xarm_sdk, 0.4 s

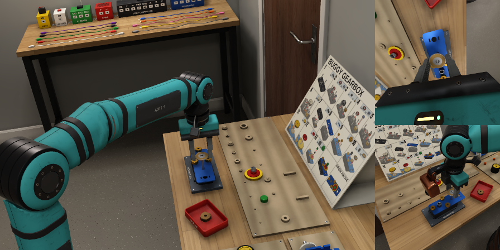R 630 -135 104, 0 0 -100, -48 88 0, 39. Camera -428 -597 928, 77 36 -53, 37 -93 -10
arm.set_servo_cartesian([630.4, -135.0, 104.4, -179.9, 0.1, -151.4])
arm.set_gripper_position(302)

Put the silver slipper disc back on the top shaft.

arm.set_servo_cartesian([630.4, -135.7, 93.0, -179.9, 0.1, -151.4])
arm.set_gripper_position(225)
